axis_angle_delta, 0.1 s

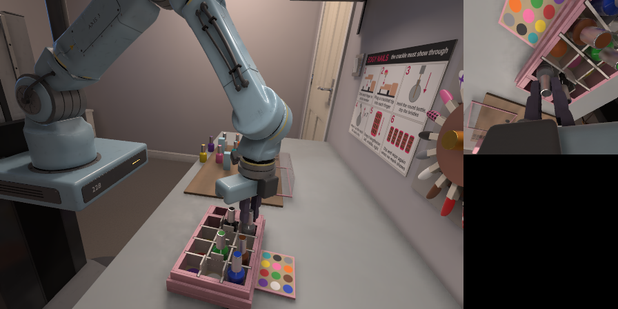R 593 -114 75, 0 0 -100, -71 -71 0, 14. Base. Camera 604 -494 342, -14 92 -36, 98 18 6

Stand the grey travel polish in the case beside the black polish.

position: 0.0 0.0 -0.4; gripper: 2.9
base: 0.0 0.0 0.0
